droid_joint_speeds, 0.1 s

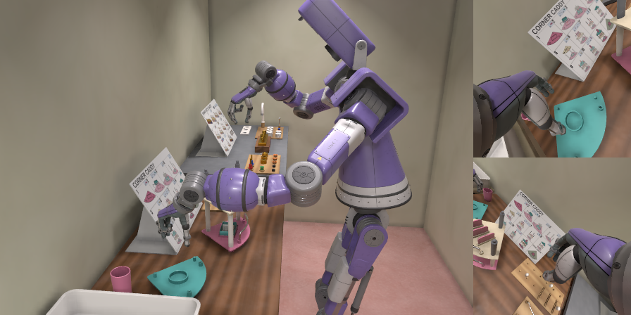R joints 50 53 -19 124 61 -96 27, 420 -237 1170, 0 0 -100, 96 27 0, 30, tips 15 24 125, 24 70 125, 6 69 125, -10 40 66. L joints 49 46 -35 65 74 -57 -32, 544 347 944, 0 0 -100, -87 50 0, 75, tips 15 -2 125, 24 -91 125, 6 -91 125, -10 -40 66. Torso joints 540. Base. Camera 202 1408 1566, 14 -94 -32, -99 -14 -1

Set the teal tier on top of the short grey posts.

[0.01, 0.01, 0.01, -0.02, 0.02, 0.00, -0.02, 0.68, 0.000, 0.000, 0.000, 0.000, 0.000, 0.000, 0.000, 0.000, 0.000, 0.000, 0.000, 0.000, -0.09, -0.35, 0.03, -0.70, 0.10, 0.33, -0.60, 0.18, 0.000, 0.000, 0.000, 0.000, 0.000, 0.000, 0.000, 0.000, 0.000, 0.000, 0.000, 0.000, 0.000, 0.000, 0.000, 0.00]
